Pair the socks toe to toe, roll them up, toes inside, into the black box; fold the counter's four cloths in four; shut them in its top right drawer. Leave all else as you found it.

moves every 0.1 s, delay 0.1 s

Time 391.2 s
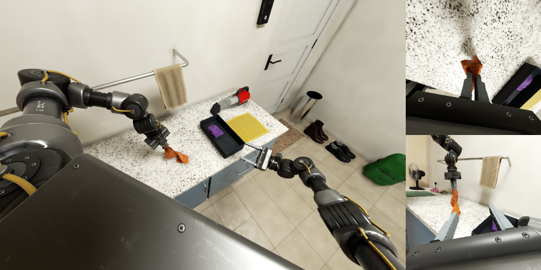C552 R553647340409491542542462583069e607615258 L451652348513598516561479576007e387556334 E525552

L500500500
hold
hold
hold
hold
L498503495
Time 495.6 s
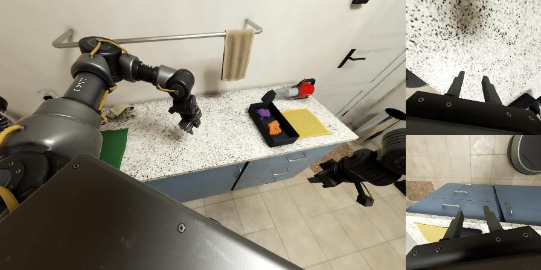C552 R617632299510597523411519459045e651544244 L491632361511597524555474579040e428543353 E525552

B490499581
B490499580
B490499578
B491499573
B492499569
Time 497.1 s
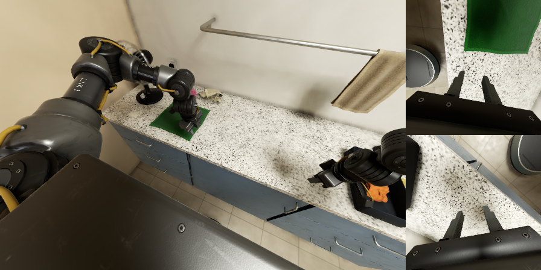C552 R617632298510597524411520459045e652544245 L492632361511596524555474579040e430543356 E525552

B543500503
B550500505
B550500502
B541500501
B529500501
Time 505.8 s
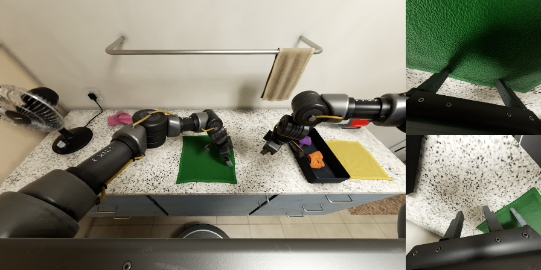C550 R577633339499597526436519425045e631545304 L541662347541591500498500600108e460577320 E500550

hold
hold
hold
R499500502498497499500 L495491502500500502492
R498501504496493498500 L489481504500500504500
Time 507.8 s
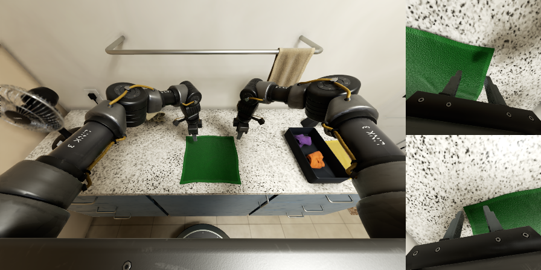C550 R550648375499600506495506400045e585553326 L488650374504600505498495600044e449559326 E500550

R484509514499494499500 L475502515501500505500
R489505509500496499500 L484502509
hold
hold
hold
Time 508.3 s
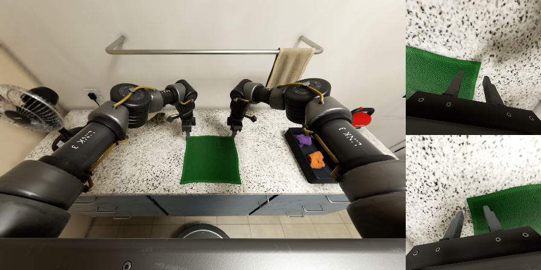C550 R546650378500600505501505400045e576556327 L481650378500600505499495600044e450559326 E500550

hold
hold
Le501504500
R500500500 Le501510499
Le502514499
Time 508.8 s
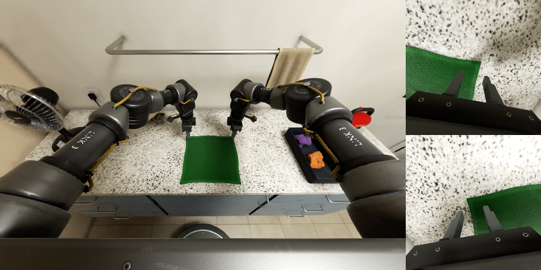C550 R546650379500600505501505400045e576556327 L481650378500600506499494600044e450560326 E500550

Le502515498
hold
Le503510499
Le503511498
Le503511498
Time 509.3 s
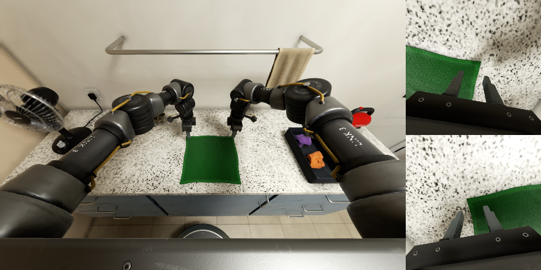C550 R546650379500600505501505400045e575556327 L481650378500600506499494600044e451566325 E500550

Le503509498
Le502509498
L500499500500500500500e500510498
Le500514497
Le498514497
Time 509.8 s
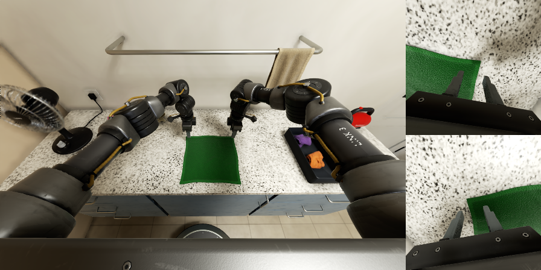C550 R546650379500600505501505400045e575556328 L481650378500600505499495600044e451570324 E500550

Le498512497
hold
Le498512497
L501500500e497515496
Le498516495
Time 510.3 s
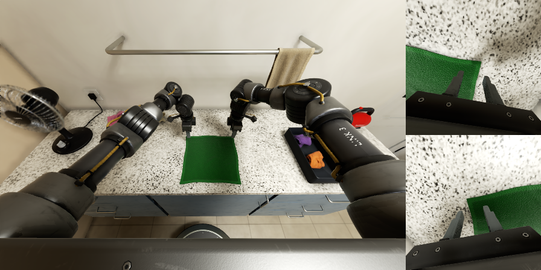C550 R546650379500600505501505400045e575556328 L481650378500600505499495600044e450576322 E500550

Le498515495
Le501516494
Le502519492
Le504520491
Le505521490
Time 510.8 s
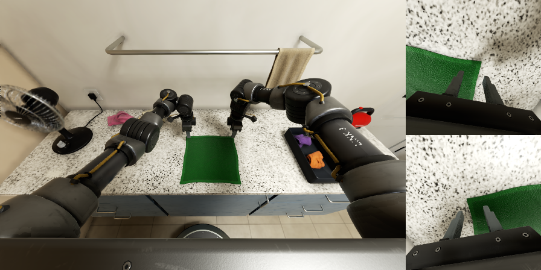C550 R546650379500600505501505400045e575556327 L481650378500600505499495600044e450585319 E500550

Le507521489
R500502501499500500500 L500503500499500500500e504515492
R500507502498500500500 L500507501e501505497
R499511502497500500500 L500510503498500500500e498498501
R500513503497500500500 L498513504497500500500
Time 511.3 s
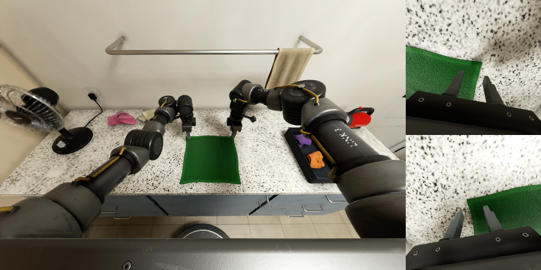C550 R545652379500600503501503400045e573557328 L481652378500600504499496600044e452592316 E500550

R499514503497500500500 L498514505497500500500
R500514504496500500500 L498514505497500500500
R500514503 L498513504497500500500
R499514502499500500500 L499514502
R500513500 L500513501
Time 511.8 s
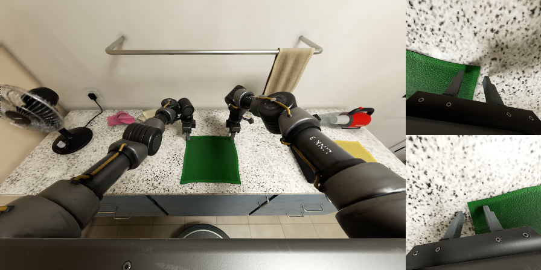C550 R545660381500600498501498400045e560566326 L480660380500600497499503600044e452588318 E500550

R500511500 L500512500
R500508500 L500508500
L500503501
hold
hold
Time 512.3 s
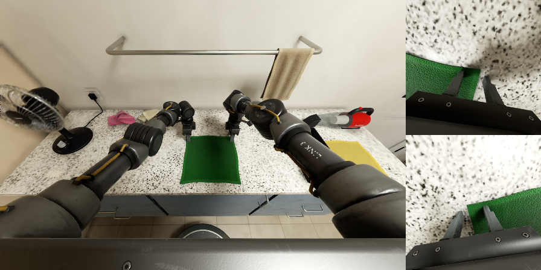C550 R545664381500600497501497400045e555571325 L480664381500600497499503600045e453588318 E500550

R500502499500500500492 L500502498500500500492
R500502497 L500502496
R500502495499500500500 L500502496
R500502496499500500492 L500502496500500500492
R500502496 L500502495
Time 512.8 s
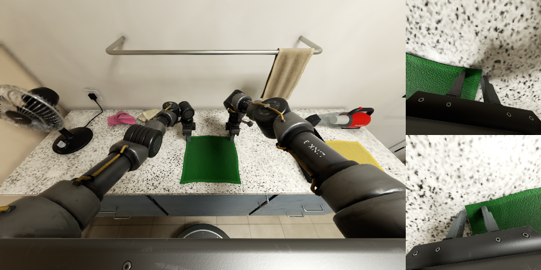C550 R545664379500600496501496400029e558570326 L480664379500600497499503600029e452590317 E500550

R500502496500500500492 L500502495499499500492
R500502495 L500502495
R501502496500500500492 L500502496500500500492
R500502496 L499502496
R500502497500500500495 L499503496500500500495
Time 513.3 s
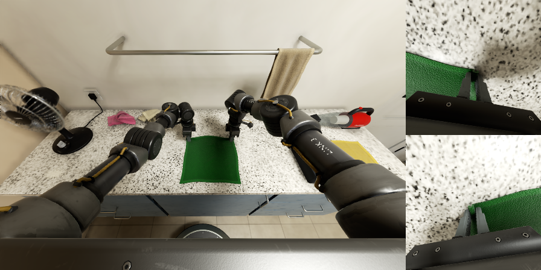C550 R545664377500600496501496400013e562568326 L480663377500600497498503600012e452591316 E500550

hold
R500502499500500500497 L500502498500500500497
hold
hold
hold
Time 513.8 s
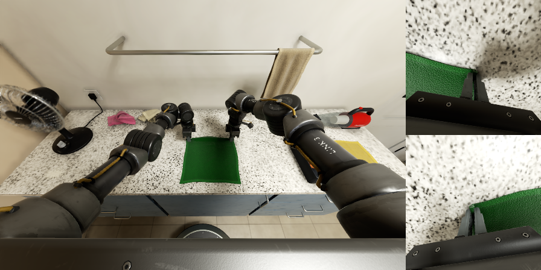C550 R545664376500600496501496400007e564568326 L480663376500600497499503600006e451593315 E500550

R500502500500500500497 L500502500499500500497e502510494
Le505520488
Le506524485
Le507522485
R500502500500500500497 Le507519485
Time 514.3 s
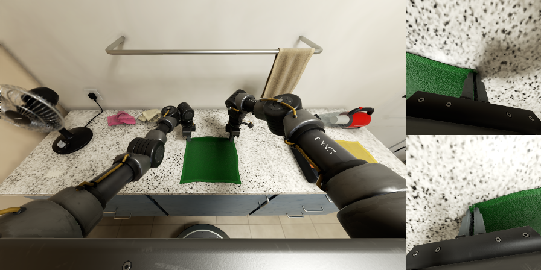C550 R545663376500600496501496400005e564567326 L480663376501600496499504600005e454601310 E500550

Le506516487
Le506514488
Le506512489
hold
Le504507493
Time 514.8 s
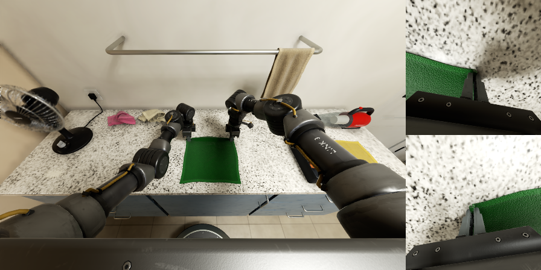C550 R545663376500600496501496400005e564567326 L480663376501600496499504600005e457606306 E500550

L500502499
R501498496501500501500 L500498496503500501500
R501493492503500501500 L499494492505500501500
R501488489505500502500 L499490488507500500500
R500485488506500502500 L500486487508500500500
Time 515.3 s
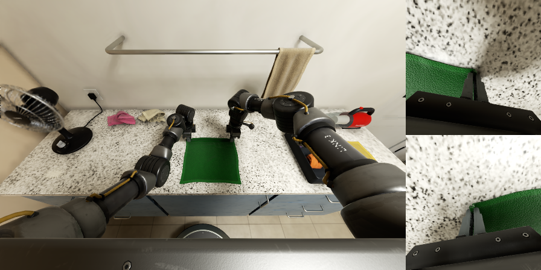C550 R546662374500600499501499400005e571565326 L480662374500600502499498600005e457612300 E500550

R499484487506500502500 L500486487508500500500
R499484487505500502500e529486497 L499486487507500500500
R500485487506500502500e527486496 L499487487508500500500e492518481
R500486486507500502500 L499486486509500500500
R500484484508501502500 L499485484509500500500
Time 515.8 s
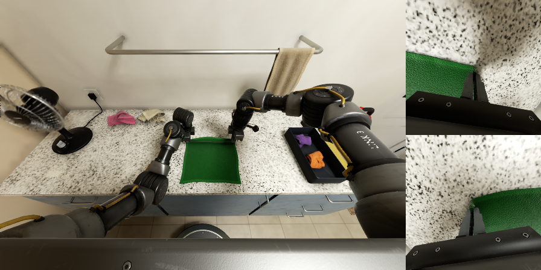C550 R545654367496599511501511401004e589558325 L480654367500599517499483599005e455623289 E500550

R500484483508501502500 L500484483510500500500
R500483482509500502500 L499484483511500500500
R499483482509500503500 L499484482511500500500
R499484480510501503500 L499485481511500500500
R499487479510501503500 L500486479511500500500
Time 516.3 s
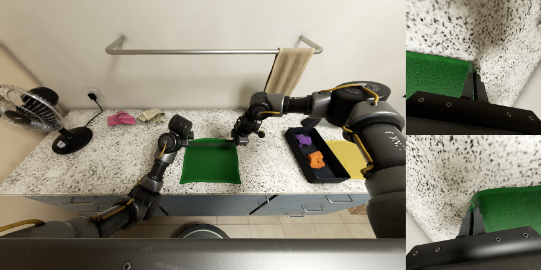C550 R545645358492596527499527404004e603554321 L480645358500593536499464593005e448631279 E500550

R499488477511501503500 L499488478512500500500
R499490475511501503500 L499490476512500500500
R500495474511502503500 L499494475511500500500
R500500475511502503500 L499499475510500500500
R500506476510501503500e501511498 L499505476509500500500
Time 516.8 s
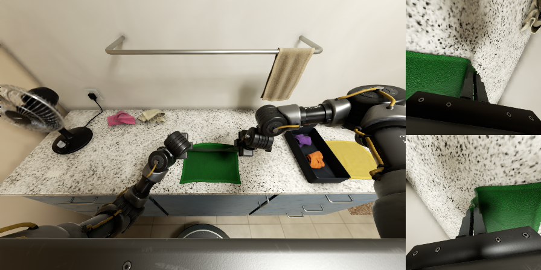C550 R545640345488588546495546411004e611554318 L480640345499583555499445583004e433635272 E500550

R499510477510501503500e496515500 L499510477508500500500e458492503
R499512477509501502500e493520501 L499512478507500500500e460487508
R500512479508502502500 L499513479506500500500
R500514480507502502500 L499515480505500500500
R500515482506501502500 L499516483503500500500
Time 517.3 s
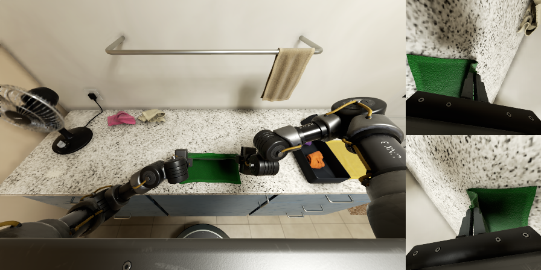C550 R545645333485578560490560420004e609563318 L480645333499575566499434575004e412630274 E500550

R500513486505501501500e483518505 L499514487502500500500
R500509490503501501500e479509507 L499510490502500500500
R495509489501500502500e505520492 L499507493
R497509491502500501500e542538467 L499507493501500500500
R504508492504501500500e532532473 L501508491
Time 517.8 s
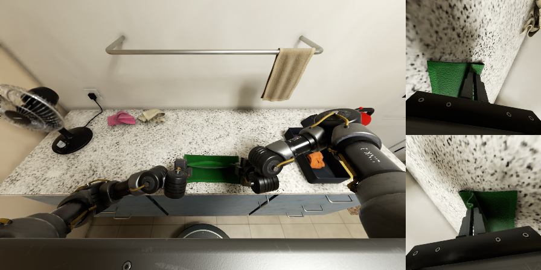C550 R544652326483574565488564424004e605573317 L480651326499572569499431572004e406625279 E500550

R506507490504501500500e497516497 L502511488502500501500
R499510488504500501500e476510507 L498514488502500500500
R496514490504501500500e480514503 L495515490
R498516490503501499500 L497515489501500500500
R502515489502501500500 L501513488
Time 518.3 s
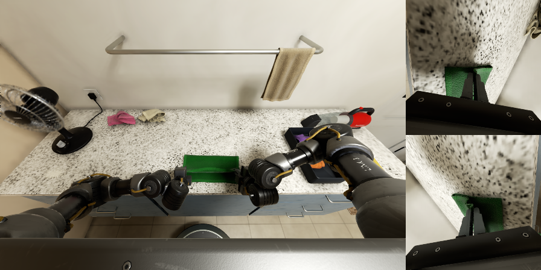C550 R545657320484570570487569429004e607584313 L479658320500570571498429570004e406621284 E500550

R503510491502501500500 L502509491
L500505496
hold
hold
hold
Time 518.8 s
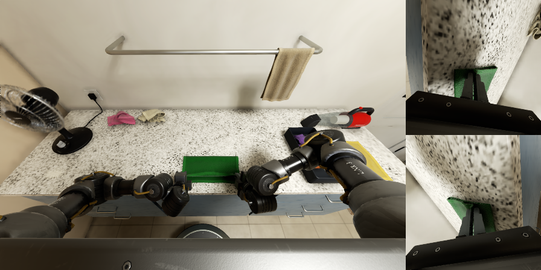C550 R545660318485568572486570430004e604589311 L479661318499570572499428570004e406620287 E500550

R501500500500500501512 L500500500500500500512
hold
R499499500 L500499499
R500500498
R500499498 L500501498
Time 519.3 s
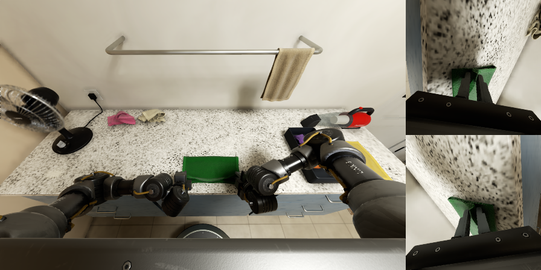C550 R545660318484568572486570430016e603589312 L479660318499569572499428569015e406620287 E500550

hold
hold
hold
hold
Le501503496
Le502509489
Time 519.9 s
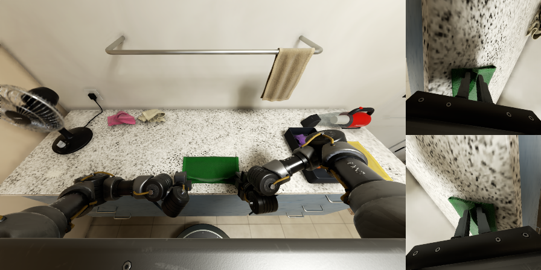C550 R545660317484568572486570430016e604589311 L479660317499569572499428569016e406620286 E500550

Le504514483
Le506515481
R500498498499499500520 L500500499499500500518e505513482
R501493495494498501500 L499498497497500498500e499510482
R501489492490498502500 L499496496495500496500
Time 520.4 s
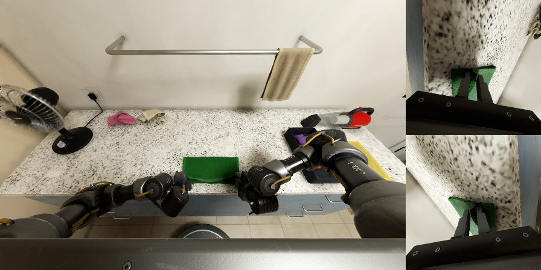C550 R545659317483569570486569429016e604589311 L479660317500570571498429570016e408626278 E500550

R500487492489498502500e521474501 L499495495494500495500
R497487493488497503500e503453515 L499495494494501495500
R494486496488496503500e484436528 L499494495494501495500
R492485500487496501500e484443522 L497493496494500495500e498511469
R492485501486497501500e496456509 L496492497494500495500e500510465
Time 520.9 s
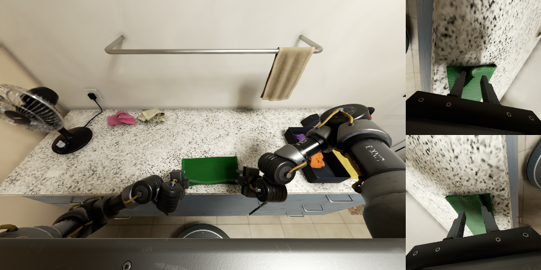C550 R543652314477581554488552416036e607569317 L478656314506577563493437578034e404631266 E500550

R493486500487496501500 L494491498494501496500e503511460
R492489501490493499500 L491490499494502496500e510515453
R488492504494489497500 L488489502495501496500e523516449
R484495506497486496500 L483489503495501495500e539516450
R482497507499484495500 L481489503494501495500e545512462
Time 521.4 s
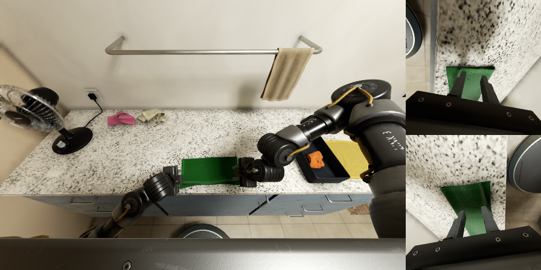C550 R538647315474590535501536407036e605553321 L473652314514584553490448585034e411640241 E500550

R483498508500484495500 L482490502493501496500e542508481
R483499509500483495500 L483490504494501497500e530504499
R482499509500483494500 L483492507496500500500e513502509
R481498509500482494500 L481492510498500502500e501500514
R480498509501482494500 L479493511499500503500e495499516
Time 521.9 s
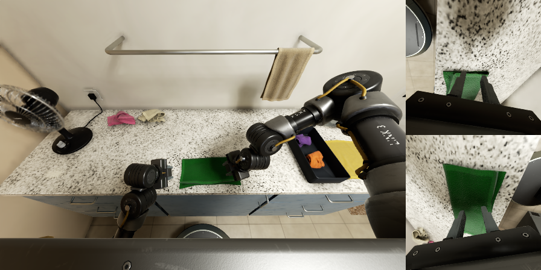C550 R528646319473593526533534412036e597549323 L464647316520588544489457590034e430644232 E500550

R481498509501482494500 L479493511500500504500e493499515
R482498509500482494500 L480493511500500504500e492499515
R482498509500482494500 L480493511500500504500e492498515
R482498509500482494500 L481494511500499504500
R481498508500482494500 L480494511500499504500
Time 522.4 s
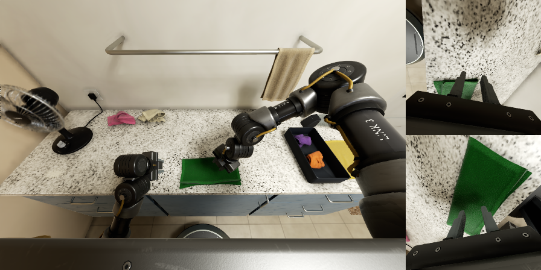C550 R518645324476595518564530429036e586545326 L453644322514589544492457590034e427643240 E500550

R481498508500483494500 L480494511500500504500
R480499507500483495500 L482494510499500503500
R476503504500484496500 L483494510499500503500
R473506502499484496500 L483494509500500503500
R472506501499484497500 L483494509500500503500
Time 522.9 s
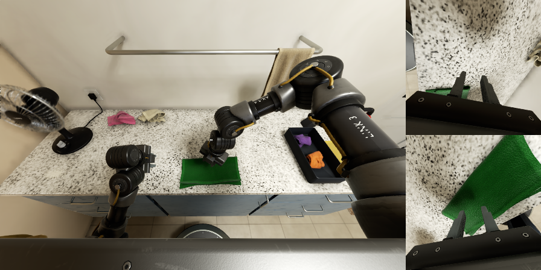C550 R507645327481598511585522453036e572542328 L443641327509590543494458590034e424642247 E500550

R472506501499485497500e466501499 L483494509500500503500
R473506500499486497500 L484495508500500503500
R475506501500486497500 L485495508500500503500
R476505501500487497500 L486495507500500503500
R477505501499488497500 L487493509501500503500e509500509
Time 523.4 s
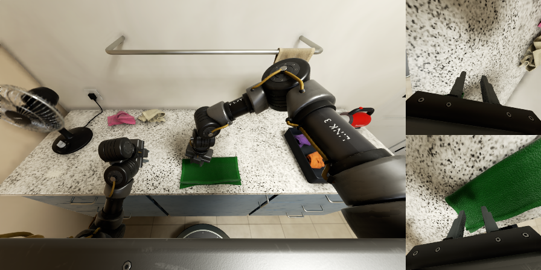C550 R493649328485599505596516478036e555544327 L434638332504590543497458590034e420640253 E500550

R478505500499488498500 L487492511501500503500e548504508
R479505501499488498500 L488497507500500502500e568504507
R480504501500488498500e477509494 L490500504499500502500e547500507
R483504501500491498500e482512495 L491500504500500503500e517499507
R490502500500495499500 L493499503e503499504
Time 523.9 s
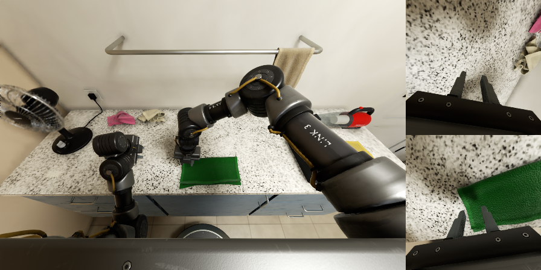C550 R481651328489599500599511499036e540547324 L428636335501590543499457590034e439640257 E500550

hold
L500499499500499500500
hold
L501500500
hold
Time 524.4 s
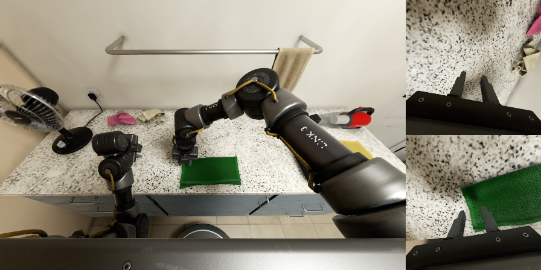C550 R480651328489599500599511502036e538548323 L427635336499590543499457590034e440640258 E500550

R499500500500500500510
R499503499501500498500
R499506498502500496500e489509497
R498509496503500495500e487512495
R497511495503500494500e485513493
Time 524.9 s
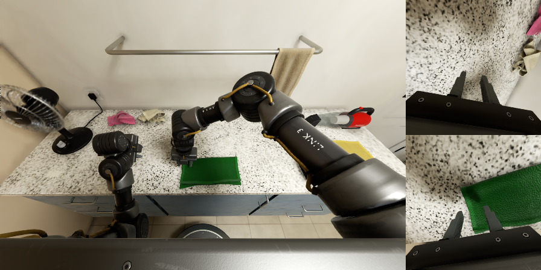C550 R479653327493600502600507502046e536550323 L427636336499590543498457590034e440640258 E500550

R497512495503501493500e480516492
R496513494503501493500e481519491
R497512496503500495500e485516492
R500513498502500496500e492517494
R501512500e495515496
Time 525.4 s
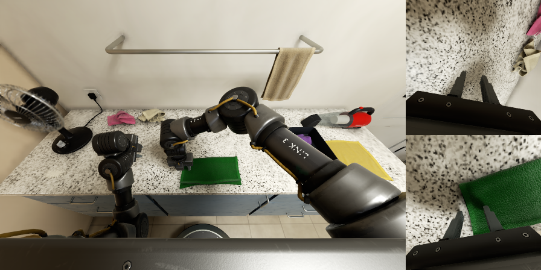C550 R478660325504600507600496501046e528558319 L427636336499590543498457590034e440641258 E500550

R500511499500500498500e497514496
R500506500
hold
hold
R500502500
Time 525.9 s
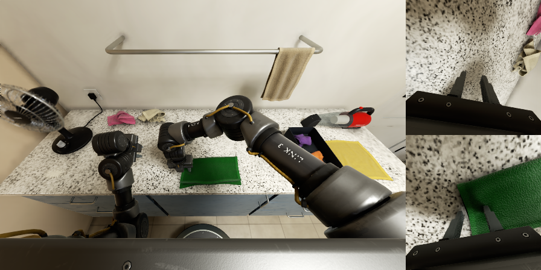C550 R478663325506600507600494501046e526563317 L427635336499590543498457590034e440640259 E500550

R500502500500500501492
R501502500500500500500
R502502500
R503502500500500500492
R504502500
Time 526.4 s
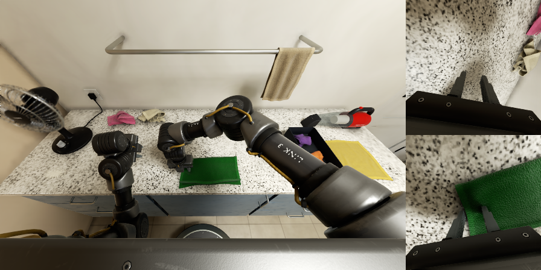C550 R479663325507599507600493501032e526563317 L427635336499590543498457590034e440640259 E500550

R504502500500500500492
R505502500
R504502500500500500492
R504502500
R503502500499500500493
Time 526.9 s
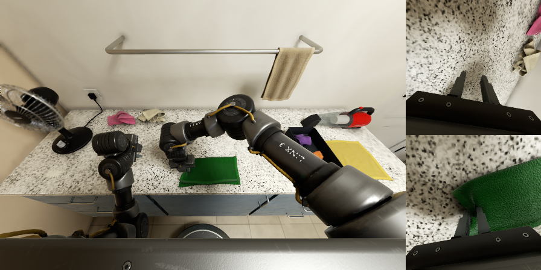C550 R481663325508599508600492501016e527563318 L427635336499590543498457590034e440640259 E500550

R504502500
R504502500500500500496
R505502500
hold
hold
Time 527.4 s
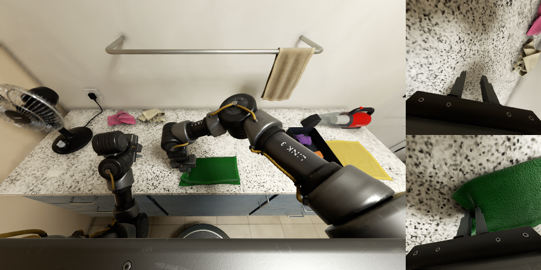C550 R483662325508599507600492501010e529562319 L427635336499590543498457590034e440640259 E500550

R502502500500500500496
hold
hold
R505497500499500502500
R509491500499500504500
